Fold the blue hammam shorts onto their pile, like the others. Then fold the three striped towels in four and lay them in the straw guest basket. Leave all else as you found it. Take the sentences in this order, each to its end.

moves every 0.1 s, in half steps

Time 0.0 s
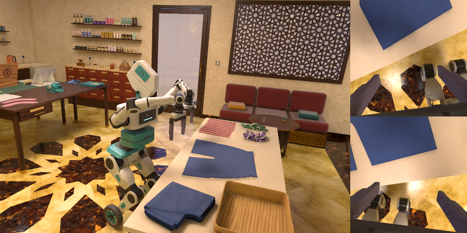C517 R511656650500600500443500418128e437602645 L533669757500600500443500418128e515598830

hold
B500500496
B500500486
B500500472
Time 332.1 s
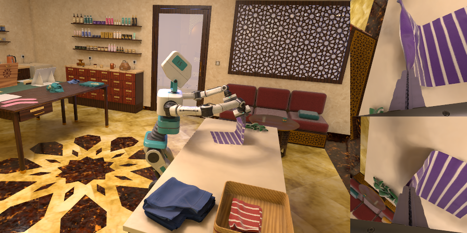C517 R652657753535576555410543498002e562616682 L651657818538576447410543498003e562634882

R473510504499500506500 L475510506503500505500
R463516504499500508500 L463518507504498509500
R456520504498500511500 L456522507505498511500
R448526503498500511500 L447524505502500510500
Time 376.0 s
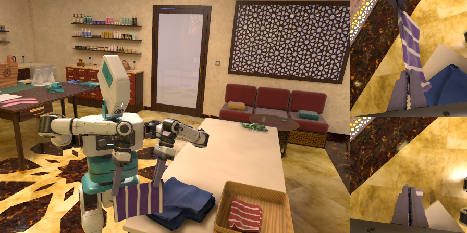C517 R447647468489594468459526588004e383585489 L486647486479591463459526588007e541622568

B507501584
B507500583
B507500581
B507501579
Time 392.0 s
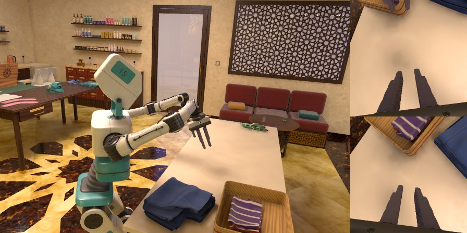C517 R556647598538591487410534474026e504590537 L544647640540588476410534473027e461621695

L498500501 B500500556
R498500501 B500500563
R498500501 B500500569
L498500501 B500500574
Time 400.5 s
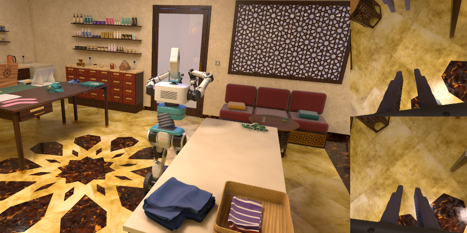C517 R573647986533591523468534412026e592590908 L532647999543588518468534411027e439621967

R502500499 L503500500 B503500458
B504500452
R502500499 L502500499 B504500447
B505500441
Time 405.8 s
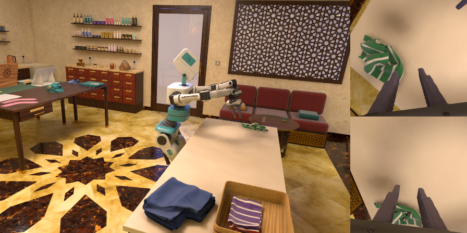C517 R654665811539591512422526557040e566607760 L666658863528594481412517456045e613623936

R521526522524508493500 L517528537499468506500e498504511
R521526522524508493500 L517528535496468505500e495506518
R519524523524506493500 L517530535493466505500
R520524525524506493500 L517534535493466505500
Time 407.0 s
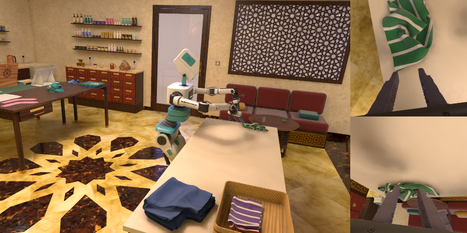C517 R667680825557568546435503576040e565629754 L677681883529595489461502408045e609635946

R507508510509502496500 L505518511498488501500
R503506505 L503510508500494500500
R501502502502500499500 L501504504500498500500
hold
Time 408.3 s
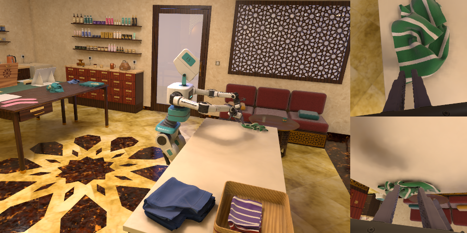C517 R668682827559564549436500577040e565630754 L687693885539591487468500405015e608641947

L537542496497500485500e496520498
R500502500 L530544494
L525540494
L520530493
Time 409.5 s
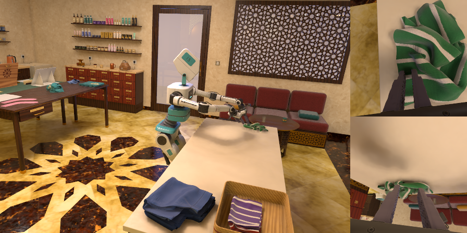C517 R668682827559564549436500577040e565630754 L705705881546588485468500405015e611644931

L526504492
L518504495
L512504496
hold
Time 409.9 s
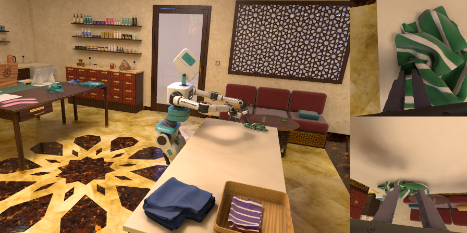C517 R668682827559564549436500577040e565630754 L710705879546588485468500405015e612643924

hold
hold
hold
L498500501498500501515
L498494501500500503500
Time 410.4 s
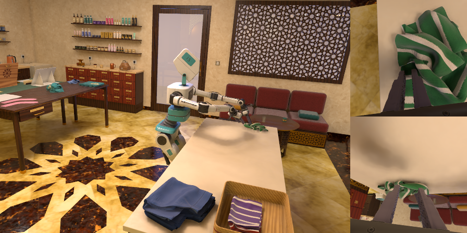C517 R668682827559564549436500577040e565630754 L710705879546588485468500405015e612643924

L496486501501500504500
L489480498502500506500
L481482501
L481484504
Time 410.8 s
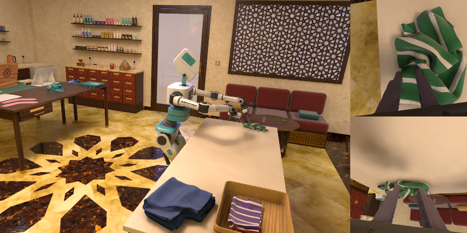C517 R668682827559564549436500577040e565630754 L707701879543589486468500405030e613641925

L482498505
L487514502
L494522502
L498522501
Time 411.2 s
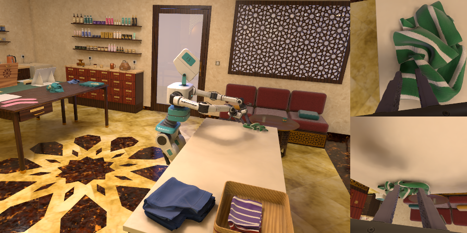C517 R668682827559564549436500577040e565630754 L705704880543589486468500405030e612643929

L500516500
L502512499
hold
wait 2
L500506500500500500497
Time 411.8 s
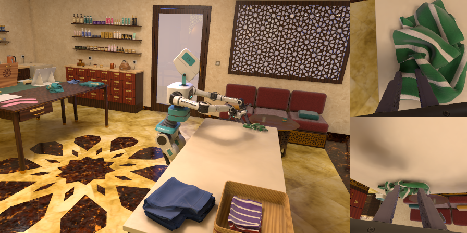C517 R668682827559564549436500577040e565630754 L705705880543589486468500405030e612644929

L500506500500500500496
L500508500500500500508
hold
L500508500500500503497
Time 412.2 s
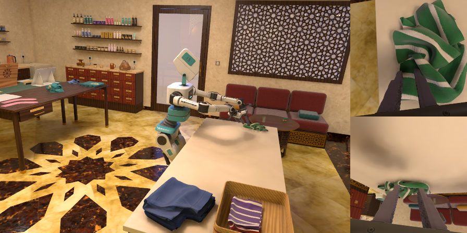C517 R668682827559564549436500577040e565630754 L705705880544589486468500405026e612644929

hold
hold
L498506501500500500500
hold
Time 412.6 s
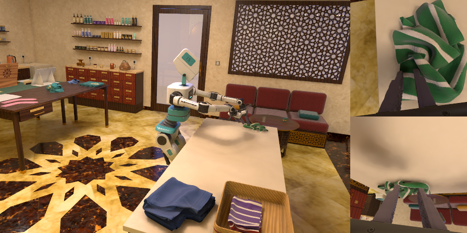C517 R668682827559564549436500577040e565630754 L705705880543589485468500405023e612644928

L498508501500500500497
hold
L500508500501500502497
hold
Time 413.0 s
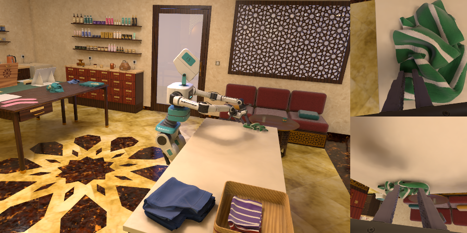C517 R668682827559564549436500577040e565630754 L705705880544589485468500405017e612644929

L498508501501500502497
hold
L498508501498500501497
hold
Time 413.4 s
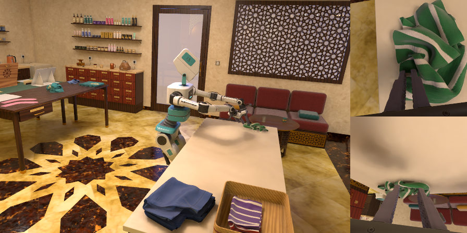C517 R668682827559564549436500577040e565630754 L705705880544589485468500405012e612644929

L498508501501500502497
hold
hold
hold
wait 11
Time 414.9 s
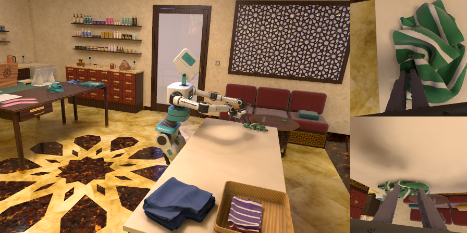C517 R668682827559564549436500577040e565630754 L705705880543589486468500405010e612644928

L498508501500500500497
hold
hold
hold
hold
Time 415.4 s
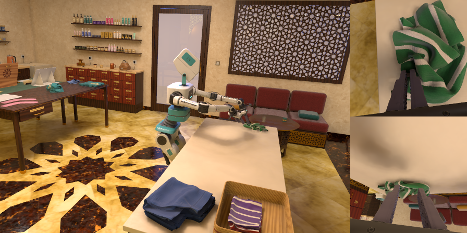C517 R668682827559564549436500577040e565630754 L705705880544589485468500405008e612644929

L498508501500500503497
L498508501500500503504
L498508501501500502504
hold
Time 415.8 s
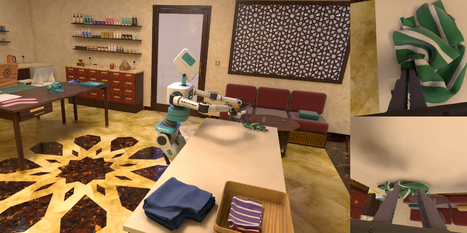C517 R668682827559564549436500577040e565630754 L705705880544589485468500405005e612644929

R496500498502500499500 L497502500501500502490
R488496494503498498500 L493494500
R475490486505498494500 L489480498e500486514
R462484480509496491500 L486462498
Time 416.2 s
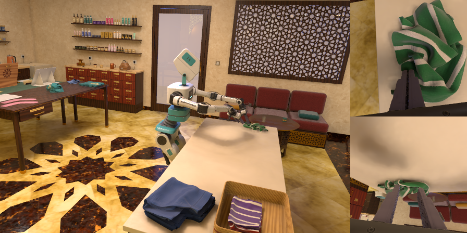C517 R666681825560562551435500576040e562631751 L704704880543589485468500405002e612643930

R454482476509494491500 L482452495499502498500
R454482476510492490500 L481450494498506497500
R454482476510492490500 L479452495498506497500
R453482475510492490500 L479452495499506498500
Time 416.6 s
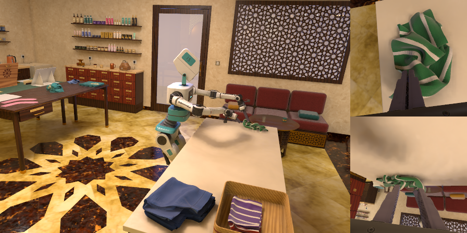C517 R655677820562554558432499573040e550634741 L700693879545588483465500406002e611640937

R451480476509492489500 L480452492499506498500
R452480477510494490500 L480452492498506497500
R459484480509494491500 L481460494500506497500
R471488486507494493500 L486470498
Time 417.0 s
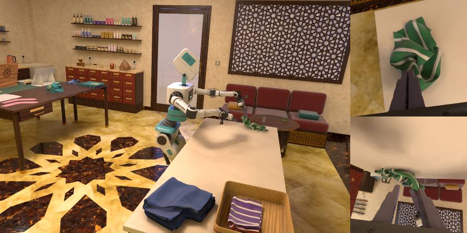C517 R646673815563546563429500570040e538637734 L696684877546587481462500408002e610637941

R484494492 L490482497500502500500
R495498496
hold
hold
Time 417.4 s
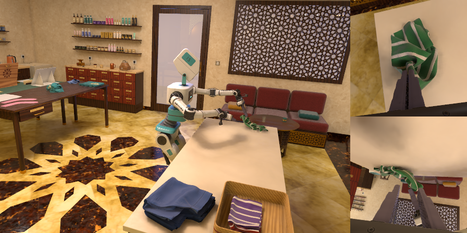C517 R643672814562542566427500569040e535639733 L694680877546587480460500408002e610636942

hold
hold
hold
R498500501503500500500 L500498500500498500500
R500500503505502504500 L499496498500496500500
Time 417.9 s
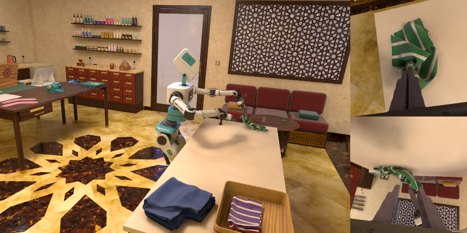C517 R643672814562542566427500569040e535639733 L694681877546587481460500408002e610636941

R499498506509504506500 L498490497500492500500
R500496510513504508500 L496486498498488501500
R499494513518506512500 L495482496500484503500
R499494513523508515500 L494480495500480503500e507480485
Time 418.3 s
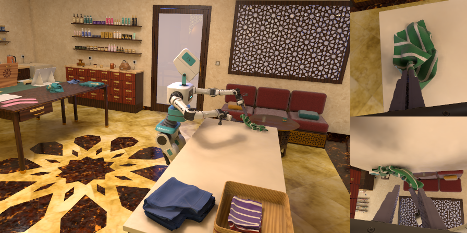C517 R643671816562540567430491570040e536640733 L694678877546587483467500406002e611635940

R499492516527510518500 L493476493501476502500
R499492516529510516500 L490476493502474503500
R498492518530510518500 L487476492501474504500
R498492518530510518500 L487476492501474504500
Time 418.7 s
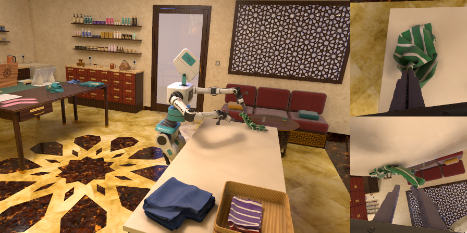C517 R643670819562533571439464570040e536642734 L691673875547588494487500401002e613631935

R498490518529510516500 L488476489500474503500
R500490517528510519500 L488478489500474503500
R500490517528510519500 L486480490501474504500
R500490517530510518500 L485482489501474504500
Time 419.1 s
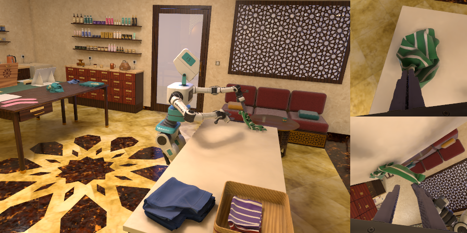C517 R643667823564527572449444565040e536644734 L689668873545589501504499400002e614627928

R499492516530510518500 L484482487500474503500
R499492516529510516500 L484484487500474503500
R500492517527510518500 L484484487500474503500
R502492516528510519500 L481484484498474504500
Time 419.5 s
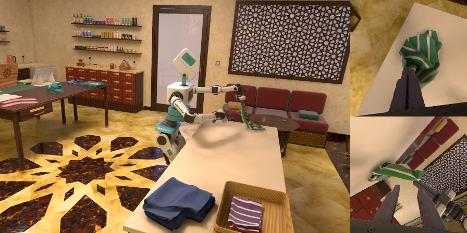C517 R643666827567518572464423552040e536646735 L685664870541591511526499404002e614625921

R500490514530510518500 L481484484498474504500
R499492516530510518500 L480486482498474504500
R500492517530510518500 L479486481498474504500
R500492517527510518500 L477486482498474504500
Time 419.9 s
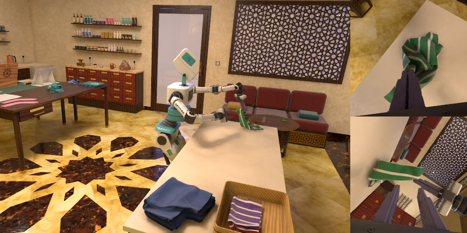C517 R643664830570511570479409535040e537648736 L680661866536592517545499411002e614622912

R500492514527510518500 L476488480498474504500
R500490514530510518500 L475488478498474504500
R499494513527510518500 L478490479498476504500
R499494513523508515500 L479492481498478504500
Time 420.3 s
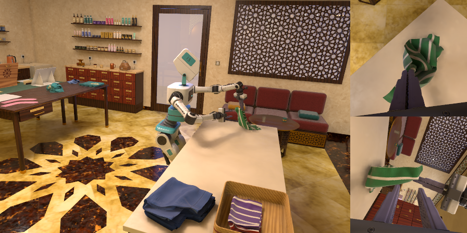C517 R643662833574506567494401516040e539649737 L675658862529593521561499421002e612619904

R502494510521506512500 L482494485500482503500
R501496509516506508500 L486494488500486503500
R499496506509504506500 L489496491
R500496503505502504500 L494498495500496500500
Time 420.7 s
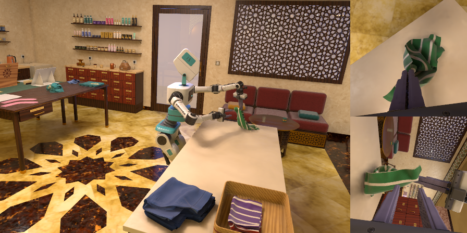C517 R643661835577504564502400504040e539650738 L672657859525594524569500428002e611618899

L499500498500496500500
hold
hold
hold
L500500500
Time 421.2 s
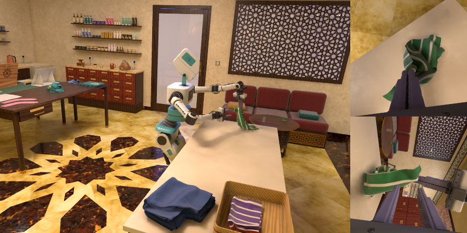C517 R643661835577504564503400503040e540650738 L672657859524594524570500429002e611617898

hold
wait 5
R500500503504502502496
R497498507507506503500
R496496515509512506500
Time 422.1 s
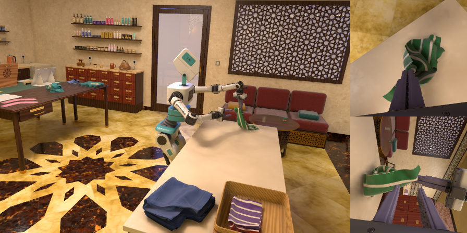C517 R643660836579503561504400499040e540651738 L672657859524594524570500429002e611617898

R495496521513516508500
R496494522516520508500
R497494524517522510500
R500494527518522512500
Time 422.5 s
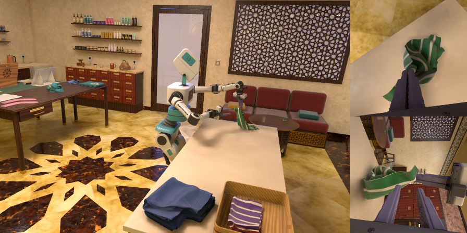C517 R642659841587502549510402486036e545652742 L672657859524594524570500429002e611617898

R501496529518522512500
R504496527519524509500
R507494527519524509500
R510494527519522509500
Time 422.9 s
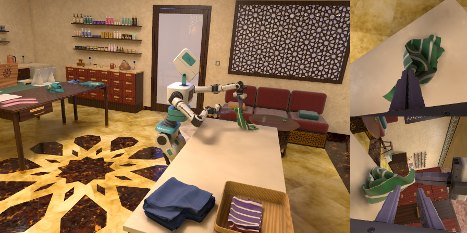C517 R643658848594503534513406470036e554659753 L672657859524594524570500429002e611617898

R512494528517522507500
R514494530518524505500
R513494532520524503500
R512494531518522505500
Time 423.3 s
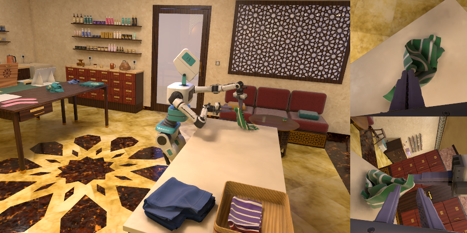C517 R646657855598503518511411455036e561667768 L672657859524594524570500429002e611617898

R510494527515520504500e525516573
R508496521511514502500
R505498514508508501500
R503498505
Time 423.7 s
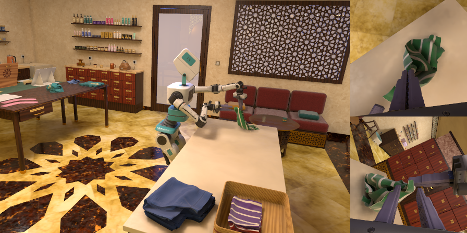C517 R648656858600504509508415447036e565670781 L672657859524594524570500429002e611617898

R501500502500502500500
R500500500
hold
hold
R508500501
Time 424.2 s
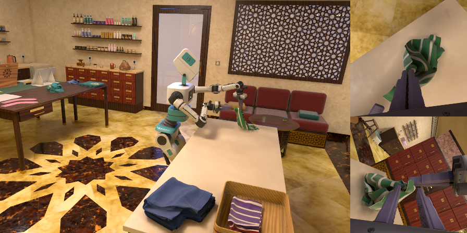C517 R648656858600504508507415447036e565670781 L672657859524594524570500429002e611617898

R520498503
R530498504
R535500505
R536500506
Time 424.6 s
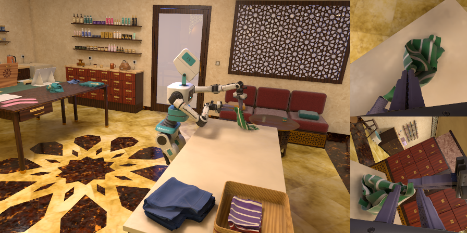C517 R654656859600503508507415447036e566669783 L672657859524594524570500429002e611617898

R535498505
R530498504
R522500504
R511500502
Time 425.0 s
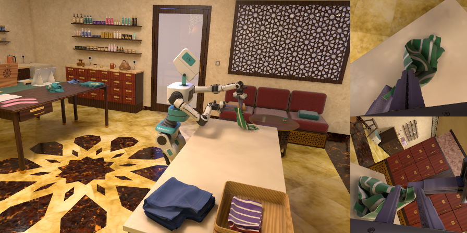C517 R660656860600504508507415447036e568667785 L672657859524594524570500429002e611617898

hold
hold
R500500500500500500464
hold
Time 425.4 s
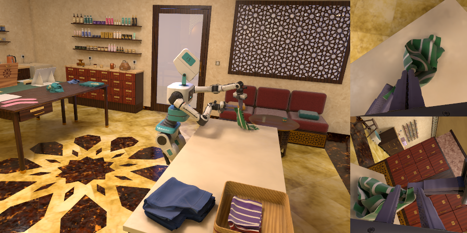C517 R661656860600504508507415447034e568667785 L672657859524594524570500429002e611617898

hold
hold
hold
R500500500
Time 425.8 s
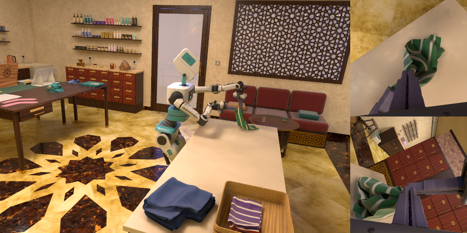C517 R661656860600503508507415447002e568667785 L672657859524594524570500429002e611617898

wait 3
L500498500500500500534
hold
L501496502500502500500
L501494502
L501492502
